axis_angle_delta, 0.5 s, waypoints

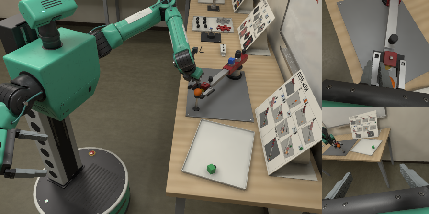R 404 -416 348, 62 65 -44, 67 -73 -12, 110. L 538 404 154, 11 55 -83, 98 -20 0, 15. Base. Camera 930 -722 938, -36 69 -63, 88 47 1

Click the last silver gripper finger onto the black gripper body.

right position: 0.0 0.0 0.0; rotation: -0.19 -0.98 0.08 0.1
left position: 0.0 -0.1 -0.1; rotation: -0.04 -0.75 -0.66 0.2; gripper: 0.0
base: 0.0 -0.1 0.0
